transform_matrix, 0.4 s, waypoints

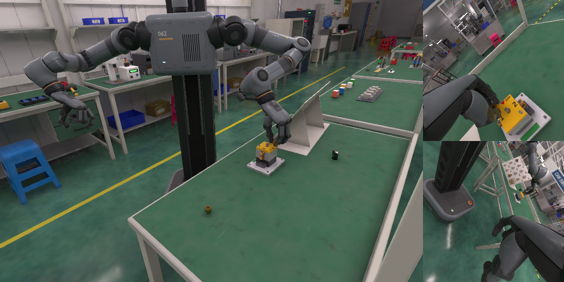R 400 -367 835, 24 -11 -96, -16 98 -15, 36, tips 17 10 114, 27 82 115, 6 44 74, -13 40 67. L 408 365 783, -1 0 -100, -71 -70 1, 8, tips 18 -36 123, 25 -60 124, 6 -61 124, -14 -42 57. Base. Camera 1150 225 1163, -88 -10 -46, -9 100 -5
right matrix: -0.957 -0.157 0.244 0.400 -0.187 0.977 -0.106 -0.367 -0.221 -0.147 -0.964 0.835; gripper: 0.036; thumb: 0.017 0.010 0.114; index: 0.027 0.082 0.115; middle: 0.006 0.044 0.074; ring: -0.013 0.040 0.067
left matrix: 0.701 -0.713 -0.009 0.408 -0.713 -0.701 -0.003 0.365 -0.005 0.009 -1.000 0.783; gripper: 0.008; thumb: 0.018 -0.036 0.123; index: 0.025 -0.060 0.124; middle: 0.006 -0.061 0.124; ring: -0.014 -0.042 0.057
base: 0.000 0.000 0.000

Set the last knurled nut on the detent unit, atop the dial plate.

right matrix: -0.957 -0.157 0.244 0.399 -0.187 0.977 -0.106 -0.367 -0.222 -0.148 -0.964 0.835; thumb: 0.017 0.011 0.114; middle: 0.006 0.044 0.075
left matrix: 0.460 -0.888 -0.006 0.407 -0.888 -0.460 -0.006 0.366 0.003 0.008 -1.000 0.784; gripper: 0.000; thumb: 0.021 -0.068 0.107; index: 0.024 -0.045 0.118; middle: 0.006 -0.046 0.117; ring: -0.013 -0.043 0.056
